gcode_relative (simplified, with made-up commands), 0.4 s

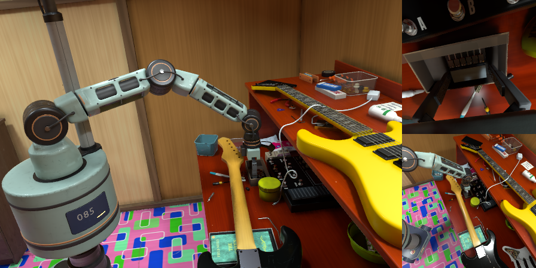R 435 573 24, 0 0 -100, 65 -76 0, 74. Camera 1031 -351 704, -62 67 -41, 76 65 -10

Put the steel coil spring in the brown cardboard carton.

G91 G1 X0.9 Y0.3 Z13.4
